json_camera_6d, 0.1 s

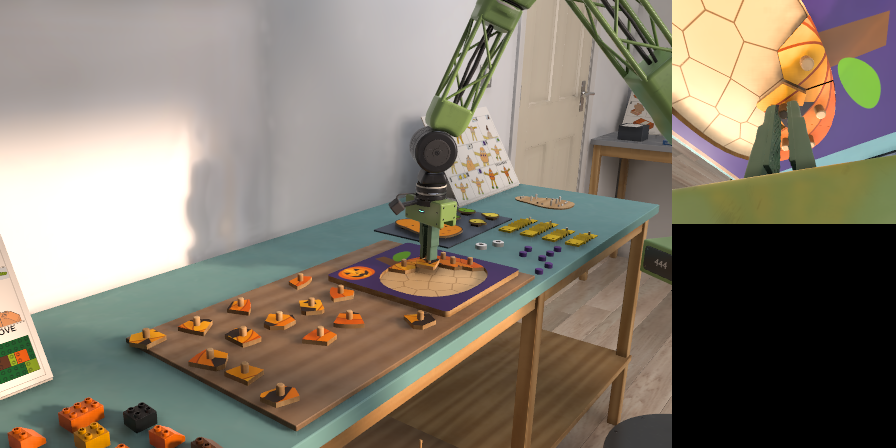R 199 78 1396, 0 96 28, -56 -23 80, 10. Base. Camera 497, 0 -96 -28
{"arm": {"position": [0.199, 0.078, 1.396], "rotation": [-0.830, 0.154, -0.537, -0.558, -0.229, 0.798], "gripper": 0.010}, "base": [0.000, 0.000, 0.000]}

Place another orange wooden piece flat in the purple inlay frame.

{"arm": {"position": [0.199, 0.082, 1.397], "rotation": [-0.826, 0.156, -0.542, -0.564, -0.227, 0.794], "gripper": 0.008}, "base": [0.000, 0.000, 0.000]}
